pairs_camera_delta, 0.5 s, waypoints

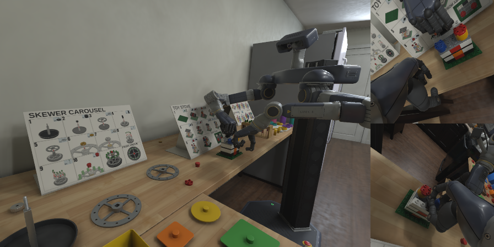R 238 71 978, -2 98 21, 72 16 -67, 0, tips 17 41 105, 23 49 107, 7 44 63, -10 42 57, -22 41 51. L 272 129 834, -2 98 22, 82 14 -55, 14, tips 18 -27 106, 17 -67 108, 7 -43 74, -10 -40 66, -22 -39 60. Base. Camera 373, 2 -98 -21

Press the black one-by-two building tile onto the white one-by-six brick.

R: position x=+0 y=+14 z=+4 grip=+1 thumb thumb_x=+1 thumb_y=+6 thumb_z=-4 index index_x=-3 index_y=-6 index_z=-4 middle middle_x=+0 middle_y=+1 middle_z=-1 ring ring_x=+0 ring_y=+2 ring_z=-1 little little_x=+0 little_y=+1 little_z=-1 | L: position x=+0 y=+0 z=+0 grip=-1 thumb thumb_x=+0 thumb_y=+0 thumb_z=+0 index index_x=+0 index_y=+0 index_z=+0 middle middle_x=+0 middle_y=+0 middle_z=+0 ring ring_x=+0 ring_y=+0 ring_z=-1 little little_x=+0 little_y=+0 little_z=+0 | base forward=+0 left=+0 turn_left=+0.0
